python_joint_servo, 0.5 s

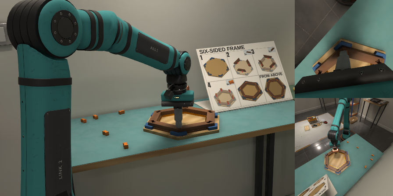R joints 40 3 109 0 68 -23, 526 -387 46, 0 0 -100, 29 96 0, 0. Camera -580 -197 455, 96 -7 -26, -9 -99 -6
arm.servo_j([0.694, 0.053, 1.895, 0.000, 1.190, -0.399])
arm.gripper.move(0.000)

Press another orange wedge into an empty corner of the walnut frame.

arm.servo_j([0.616, 0.010, 1.889, 0.000, 1.242, -0.477])
arm.gripper.move(0.033)
